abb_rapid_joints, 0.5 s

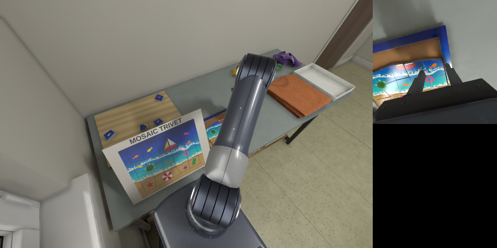R joints 51 66 63 0 51 -56, 413 -437 845, 0 0 -100, 8 -100 0, 52. Torso joints 572. Base. Head -29 53. Camera 6 116 1590, 53 -29 -80, -48 -88 0
MoveAbsJ [51.0,65.7,63.3,-0.1,51.1,-55.5], vmax, fine, tool0;
g_MoveTo 51.5;
Set_torso [572.3];
Set_base [0.0,0.0,0.0];
Set_head [-28.9,52.8];

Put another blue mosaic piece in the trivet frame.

MoveAbsJ [44.8,61.8,67.4,0.0,51.0,-38.6], vmax, fine, tool0;
g_MoveTo 55.2;
Set_base [0.2,0.2,0.0];
